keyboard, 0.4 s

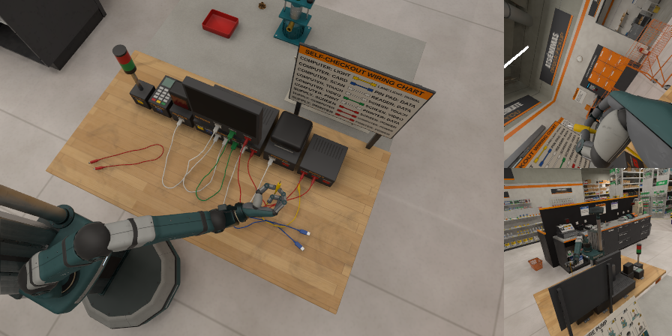R 86 937 284, 54 -31 78, 82 2 -57, 1, tips 18 33 107, 19 54 110, 7 45 62. Base. Camera 2088, 0 94 35, 100 0 0

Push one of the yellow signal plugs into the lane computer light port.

> a6 r93 s14 i5 l3 x1 thumb -1 -3 2 index 0 3 2
